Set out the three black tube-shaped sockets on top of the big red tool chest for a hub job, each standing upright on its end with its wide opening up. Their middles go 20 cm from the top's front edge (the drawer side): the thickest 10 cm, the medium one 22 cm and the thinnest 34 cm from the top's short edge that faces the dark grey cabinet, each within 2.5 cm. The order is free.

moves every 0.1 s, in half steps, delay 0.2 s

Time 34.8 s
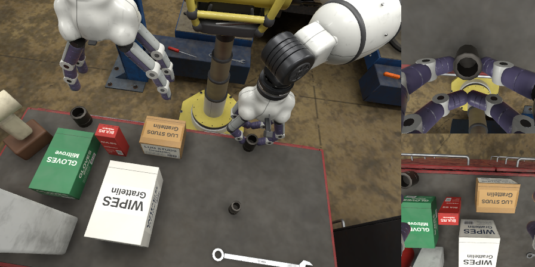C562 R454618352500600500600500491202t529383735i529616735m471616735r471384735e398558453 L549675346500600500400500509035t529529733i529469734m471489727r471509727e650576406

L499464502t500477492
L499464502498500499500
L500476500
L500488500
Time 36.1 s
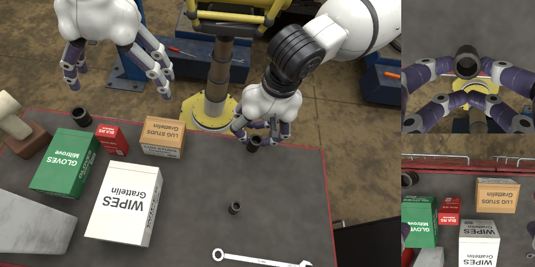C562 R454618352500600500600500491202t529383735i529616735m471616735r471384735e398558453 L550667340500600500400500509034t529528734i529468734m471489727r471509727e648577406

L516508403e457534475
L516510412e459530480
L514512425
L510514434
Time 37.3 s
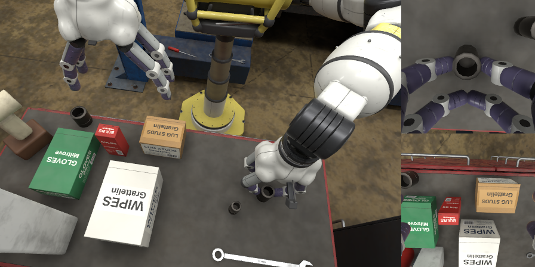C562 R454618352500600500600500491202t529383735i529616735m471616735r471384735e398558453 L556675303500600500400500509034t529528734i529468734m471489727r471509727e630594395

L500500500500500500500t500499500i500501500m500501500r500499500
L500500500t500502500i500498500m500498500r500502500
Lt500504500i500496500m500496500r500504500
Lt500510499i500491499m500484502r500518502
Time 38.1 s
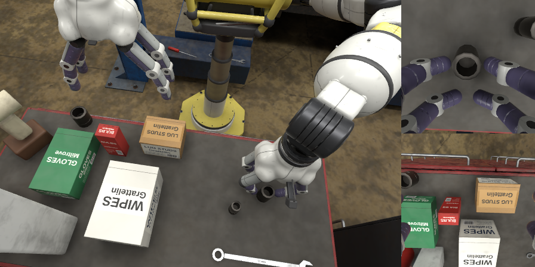C562 R454618352500600500600500491202t529383735i529616735m471616735r471384735e398558453 L557675303500600500400500509051t529537734i529460734m471478729r471521729e630594395

L500480500m500496501r500504501
L492456498500498500500
L482432496497496501500
L461424490491490500500m500499500
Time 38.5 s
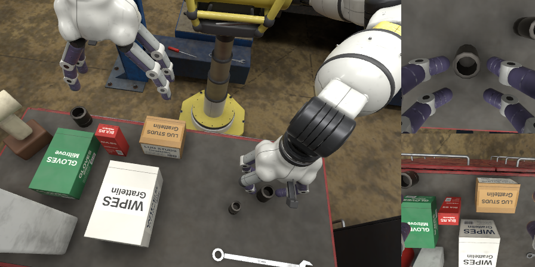C562 R454618352500600500600500491202t529383735i529616735m471616735r471384735e398558453 L557673302500600500400500509057t529541735i529458734m471460734r471540734e630594395

L437436483484480497500
L418460476479474497500e419478516
L409478471479474497500e411488519
L418490471481478498500
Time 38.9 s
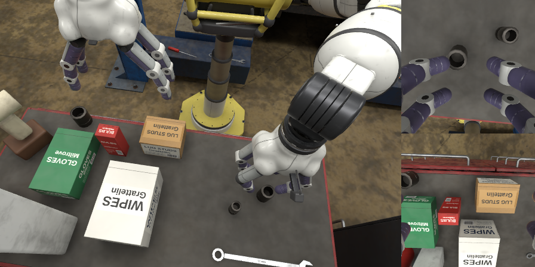C562 R454618352500600500600500491202t529383735i529616735m471616735r471384735e398558452 L549658300500600494400500500057t529541735i529458734m471459734r471541734e621589397

L430498475486486497500
L450506480489492499500
L470512488
L487512494
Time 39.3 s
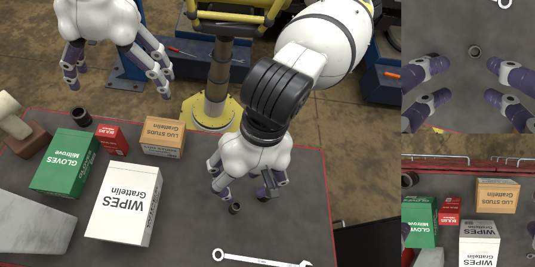C562 R454618352500600500600500491202t529383735i529616735m471616735r471384735e398558452 L532655294503599484401500484057t529541735i529458734m471459734r471541734e601591400

hold
L499502497
hold
hold
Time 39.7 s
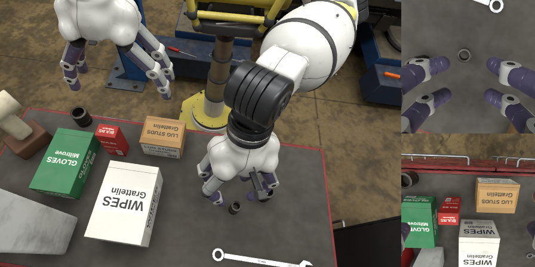C562 R454618352500600500600500491202t529383735i529616735m471616735r471384735e398558453 L528657293504598481402500482057t529541735i529458734m471459734r471541734e596593400

hold
L500512500t500499500
L501526498t500496499i500505499m500505499r500495499
L502550496t500498500i500503500m500502500r500498500
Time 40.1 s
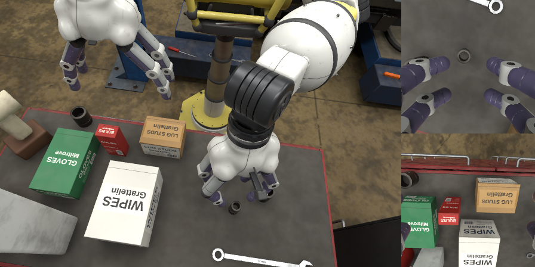C562 R454618352500600500600500491202t529383735i529616735m471616735r471384735e398558453 L528657292503598481402500483057t529541735i529458734m471459734r471541734e597593400

L503564495t500496499i500506499m500506499r500494499
L502564496t500500501i500500501m500499501r500501501
L501552498
L500536500
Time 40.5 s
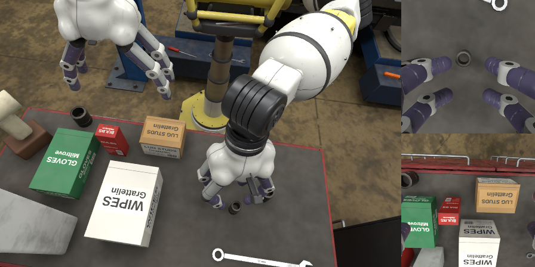C562 R454618352500600500600500491202t529383735i529616735m471616735r471384735e398558453 L528666292504598481402500482050t529538734i529462734m471462734r471538734e600595398

L500522500t500501500i500499500
L500508500
L500502500
hold
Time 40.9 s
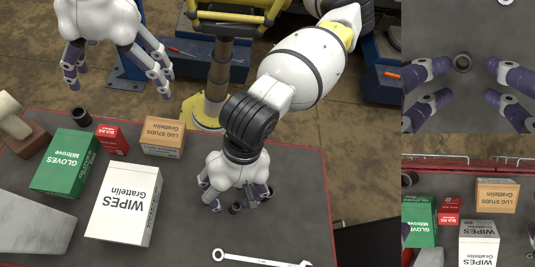C562 R454618352500600500600500491202t529383735i529616735m471616735r471384735e398558453 L528675291504598481402500482051t529539735i529462735m471461735r471539735e602598397

hold
Lt500493500i500506500m500507500r500494500
Lt500487500i500512500m500513500r500488500
Lt500487500i500512500m500513500r500487500
Lt500488500i500500499m500513500r500487500
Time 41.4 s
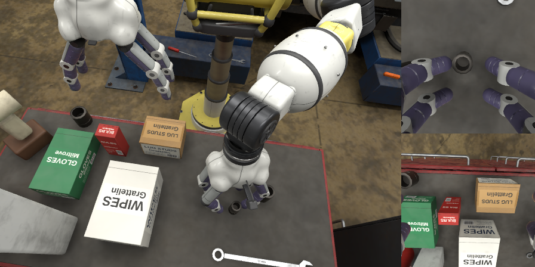C562 R454618352500600500600500491202t529383735i529616735m471616735r471384735e398558453 L528676291503598481402500483052t529539735i529461735m471461735r471539735e603598397

Lt500499498i500503498m500503498r500498498
Lt500495496i500513495m500509495r500491495
Lt500493495i500518494m500512494r500489494
Lt500494498i500512497m500507497r500493497
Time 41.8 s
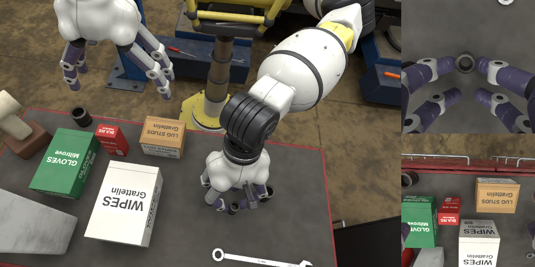C562 R454618352500600500600500491202t529383735i529616735m471616735r471384735e398558453 L528676291503598481402500483028t529523735i529470734m471477735r471523735e603598397

L500498500t500491498i500513497m500505499r500495499
L500490500t500490497i500514496m500503499
L500482500t500489496i500515495m500504499r500496499
L500472500t500487496i500517494m500505499r500495499
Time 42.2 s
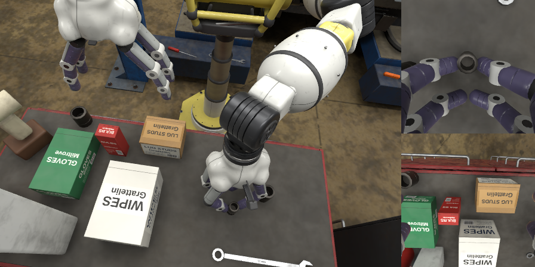C562 R454618352500600500600500491202t529383735i529616735m471616735r471384735e398558453 L528675291503598481402500483024t529524733i529474733m471487730r471514729e603598397

L500466500i500518494
L500470500t500486495i500520493m500506498r500494498
L500480500t500484493i500524491m500509496r500491496
Lt500482493i500527490m500512495r500488495
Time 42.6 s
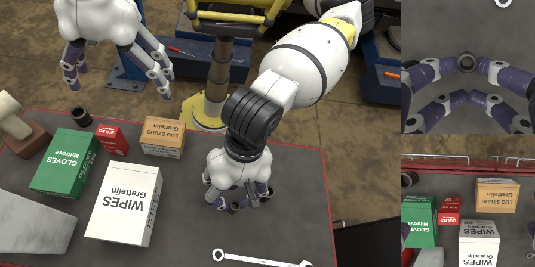C562 R454618352500600500600500491202t529383735i529616735m471616735r471384735e398558453 L528670291503598481402500483023t529523734i529474734m471489729r471512730e602596397

Lt500480491i500529488m500514493r500486493
Lt500478491i500532487m500516492r500483492
Lr500484492
L499498502
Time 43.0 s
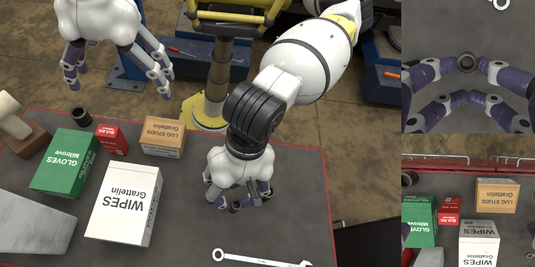C562 R454618352500600500600500491202t529383735i529616735m471616735r471384735e398558453 L528668291503598481402500483022t529522734i529474734m471490729r471511729e601596398

L497498510
L494500522e514476507
L489502541t500480491i500531487m500515493r500485493
L486506556
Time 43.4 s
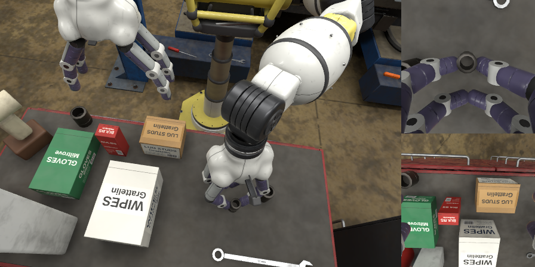C562 R454618351500600500600500491202t529383735i529616735m471616735r471384735e398558453 L528668292503598481402500483022t529522734i529474734m471491729r471511729e601595398

L488510556
L491518547503502499500
L494522530
L493524519
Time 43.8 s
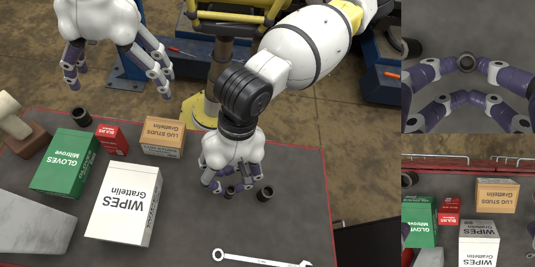C562 R454618352500600500600500491202t529383735i529616735m471616735r471384735e398558453 L525670303504598479402500482022t529522734i529474734m471491729r471511729e608587400

L498518508
L500512504
hold
hold
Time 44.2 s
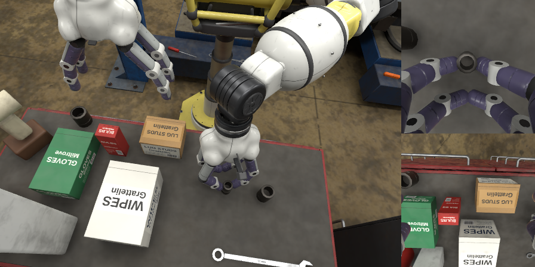C562 R454618352500600500600500491202t529383735i529616735m471616735r471384735e398558453 L525675307504598481401501483022t529522734i529474734m471491729r471511729e610587400

hold
R492506507498500499500t500506500i500494500m500494500r500506500 Lt500484494i500524491m500511495r500488495
R482514518496500500500t500512500i500488500m500488500r500512500 L500502500t500495498i500508497m500504498r500496498
R465524536490500502500t500511500i500489500m500489500r500511500 Lt500501500i500499500m500499500r500501500
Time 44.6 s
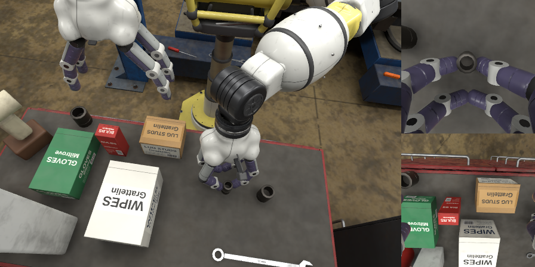C562 R454618352500600500600500491202t529384735i529616735m471616735r471384735e398558453 L525675307504598481401501483022t529522734i529474734m471491729r471511729e611587400

R453534551484500501500t500508499i500489499m500489499r500511499 Lt500503500i500497500m500497500r500503500
R440542560479500498500t500506500i500489500m500489500r500511500 Lt500505500i500496500m500495500r500505500
R432546562476500499500t500505500i500489500m500489500r500511500 L498500499t500513500i500488500m500482503r500517503
R426550560473500500500t500506500i500488500m500488500r500512500 Lt500510500i500490500m500480504r500518504
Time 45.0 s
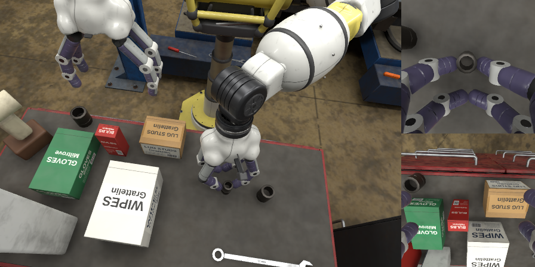C562 R446624360498600491600501491176t529398734i529600735m471600735r471400735e386558462 L525676307504598481401500483028t529525734i529471734m471488729r471513729e611587400

R425550553470500501500t500508500i500489500m500489500r500511500e392550608 Li500496501m500484504r500515504
R422552542470498501500t500508500i500488500m500489500r500511500e396564603 Li500501500m500491502r500508502
R417554529471498499500t500509500i500488500m500488500r500512500e402580592 L500498500r500505501
R416554508473500500500t500509500i500488500m500488500r500512500 L500486500t500500501m500497501
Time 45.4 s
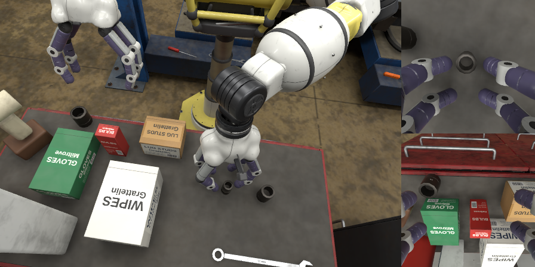C562 R431635370496595468600501491152t529407735i529585735m471585735r471415735e363566485 L525675307503598481401500483048t529536734i529462735m471468733r471532734e611587400

R416554490473500500500t500509500i500488500m500488500r500512500 L504470502
R423552480477500502500t500509500i500488500m500488500r500512500e432614534 L517448515502500501500
R429550477481502502500t500510500i500488500m500488500r500512500e439624515 L533434532
R442546478488502503500t500510500i500488500m500488500r500512500e457604506 L552434548
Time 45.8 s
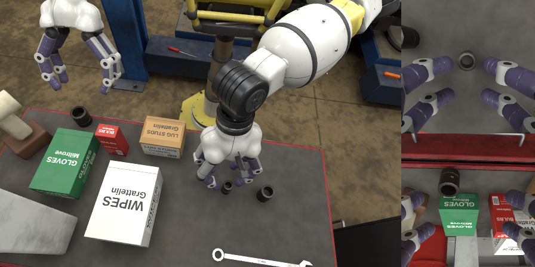C562 R413646370496586449600500492125t529419735i529570735m471570735r471430735e343585503 L525671307504598481401500483047t529536735i529464734m471464735r471535734e611586400

R458540482493502501500t500510500i500488500m500488500r500512500e474574503 L566444561506500501500e579442530
R475528488t500511500i500495500m500495500r500505500 L573456569509500500500
R488518492499502502500t500512500i500495500m500495500r500505500 L575464570511498501500
Rt500512500i500496500m500496500r500504500 L577472571511498501500
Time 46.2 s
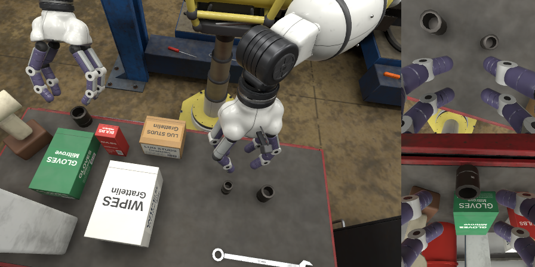C562 R402655366496581442600499492097t529432735i529555735m471555735r471445735e333608506 L537658318503598481401499484047t529536735i529464734m471464735r471535734e625574406

R498502499t500501500i500499500m500499500r500501500 L580474572513500502500
Rt500505499i500489498m500489498r500511498 L580476574513500500500
R500500500t500505500i500499500m500498500r500502500 L578478573513500500500e579482534
Rt500505500 L576482573513500500500e576484537
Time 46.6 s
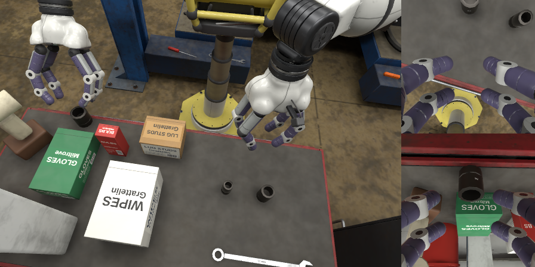C562 R401657366496581441600499492083t529444735i529552735m471552735r471448735e332610506 L551653332501599484401499483047t529536735i529464734m471464735r471535734e646566413

Ri500500501m500499500r500501500 L578480573513500500500e576490535
Rt500501500i500501500m500502500r500498500 L578480573513500500500e576494535
Ri500501500 L578480573513498500500
Rt500501500 L578482573512498499500
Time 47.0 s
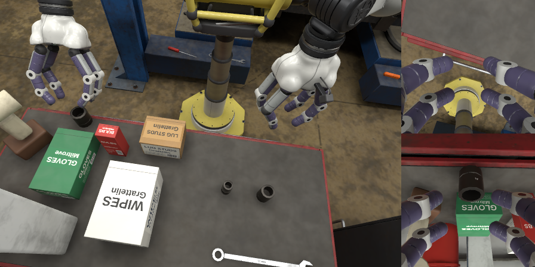C562 R401657366495581441600500492075t529448734i529549735m471548734r471452734e333610506 L570648350500600490401498484047t529536735i529464734m471464735r471535734e665562422

L576482573512500499500
L574482572512500499500e566502543
L573482569512500499500
L562484559
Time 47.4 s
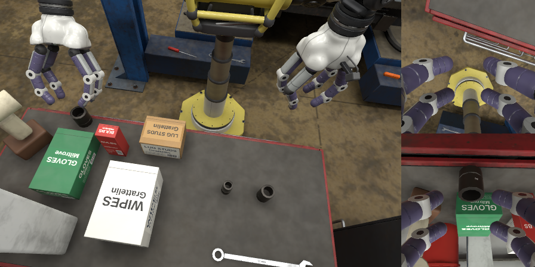C562 R401657366495581441600500492076t529449734i529550735m471550734r471450734e333610506 L586643365498600495401498483047t529536735i529464734m471464735r471535734e684562431

L549488546508500497500
L533492529
L518496518
L509500509
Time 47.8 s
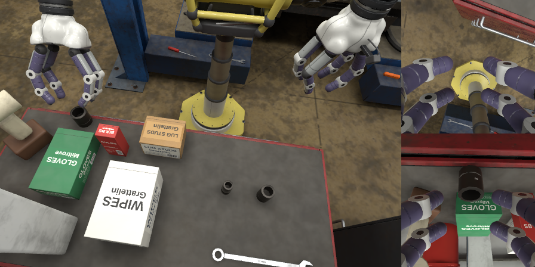C562 R401657366495581441600500491076t529449734i529550735m471550734r471450734e333610506 L597640376498600498401498483046t529536735i529464734m471464735r471535734e698564441

hold
hold
hold
R501506489
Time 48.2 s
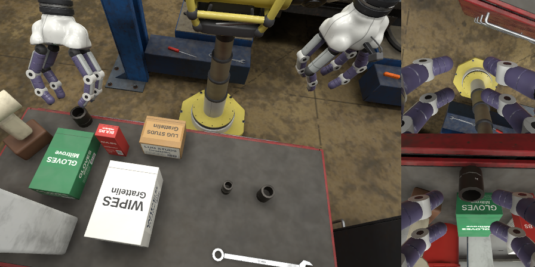C562 R401657366495581442600500491076t529449734i529550735m471550734r471450734e333610506 L600640379499600499401499483046t529536735i529464734m471464735r471535734e700564442

R502514477
R504530460
R504542451
R504548460
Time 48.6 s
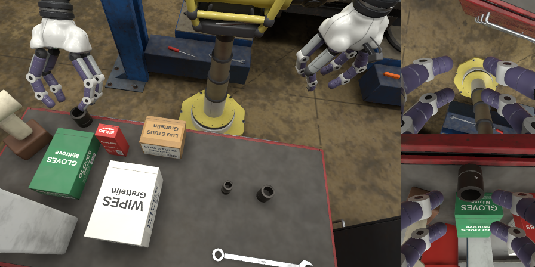C562 R401659362495581442600500491076t529449734i529550735m471550734r471450734e333609504 L600640379500600500401500483046t529536735i529464734m471464735r471535734e700564442

R501546476
R502536492e494524495
R500522500e491528500
R501510503
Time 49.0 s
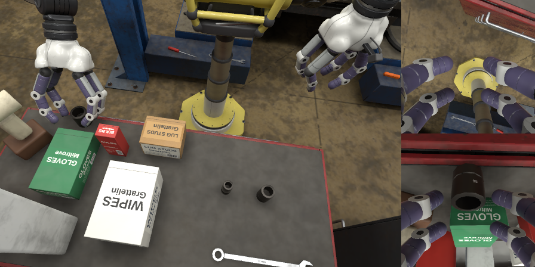C562 R401669355495582443600500491076t529449734i529550735m471551734r471449734e335608497 L600640379500600500401500483046t529536735i529464734m471464735r471535734e699564442

R500502500
hold
hold
Rt500506500i500494500m500494500r500506500
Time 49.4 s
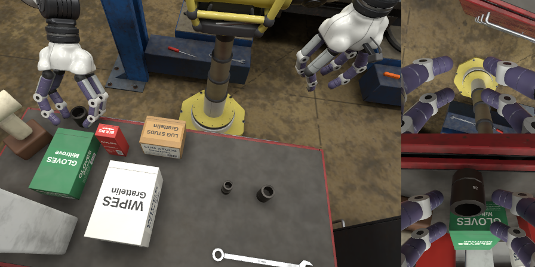C562 R402671355495581442600500491076t529449734i529550735m471551734r471449734e334612497 L600640379500600500401500483046t529536735i529464734m471464735r471535734e700564442

R500500500t500512500i500488500m500488500r500512500
Rt500512500i500488500m500488500r500512500
Rt500512500i500488500m500488500r500512500
Rt500511500i500489500m500488500r500512500
Rt500507497i500489496m500491497r500509497
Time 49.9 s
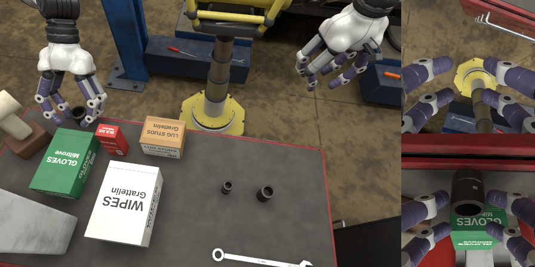C562 R402671355495581442600500491055t529460735i529540735m471540734r471460734e334612497 L600640379500600500401500483046t529536735i529464734m471464735r471535734e700564442

Rt500515494i500476491m500482493r500518493
Rt500522491i500466486m500475489r500525489
R500498500i500467488m500481492r500519492
R500490500t500526492i500464488m500487496r500513496
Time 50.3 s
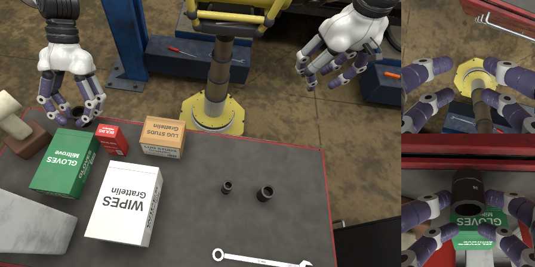C562 R401671355495581442600500491048t529463734i529537734m471525731r471475731e334612497 L600640379500600500401500483046t529536735i529464734m471464735r471535734e700564442

R500480500i500464487m500493498r500507498
R500468500
R501462503
R501464503
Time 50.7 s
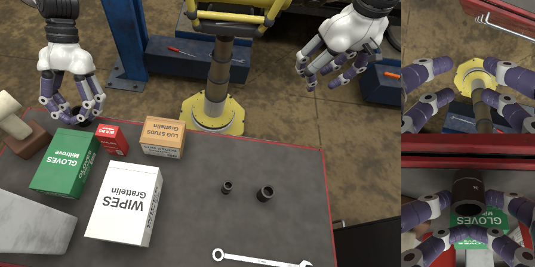C562 R401670354495581441600500491047t530464734i529537734m471511726r471489726e334612497 L600640379500600500401500483046t529536735i529464734m471464735r471535734e700564442

R502478501
R500488500
hold
hold
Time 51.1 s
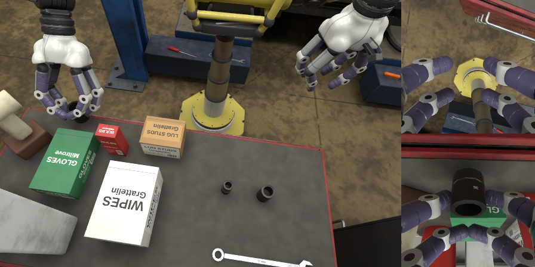C562 R402664355495581441600500491047t530464735i529537734m471511726r471489726e334610497 L600640379500600500401500483046t529536735i529464734m471464735r471535734e700564442

hold
R502482501
R502462501
R509432500500498500500e511470496
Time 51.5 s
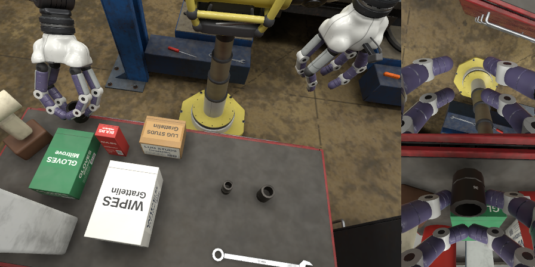C562 R401663355495581441600500491047t530464735i529537734m471511726r471489726e334610497 L600640379500600500401500483046t529536735i529464734m471464735r471535734e700564442

R518410500e518454491
R540402495502494501500e527444477
R564410491502492501500e535438466
R586432488502492501500e541436458
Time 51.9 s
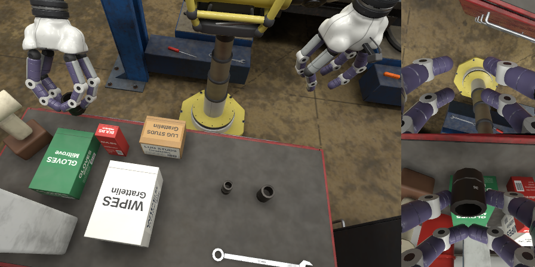C562 R404648354496580441600499493047t530464735i529537734m471511726r471489726e336605496 L600640379500600500401500483046t529536735i529464734m471464735r471535734e700564442

R598450486499490502500e542442454
R605470486499488502500e542452451
R609480486500488500500e544456450
R609492486501488498500e543462452
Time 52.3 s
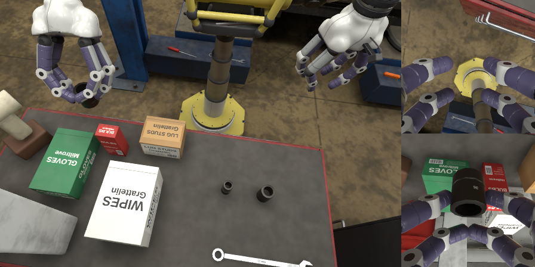C562 R423636352500581441600501500047t530464735i529537734m471511726r471489726e344592488 L600640379500600500401500483046t529536735i529464734m471464735r471535734e699564442

R611498487499486497500e543468452
R613502486498484499500e542472451
R612504485499482497500e544476450
R608506484501482498500e545480449
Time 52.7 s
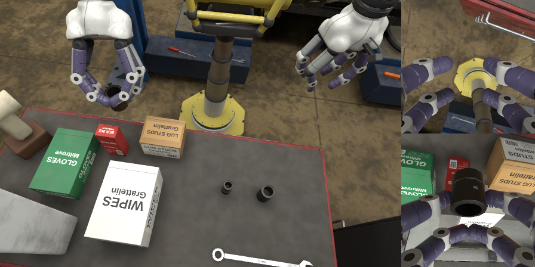C562 R447634348504581442600501509047t530464735i529537734m471511726r471489726e354583476 L600640379500600500401500483046t529536735i529464734m471464735r471535734e699564442

R607506481499482497500e548482448
R611506478499482497500e550484447
R609506477499482497500e555488447
R605506476499482497500e555492447
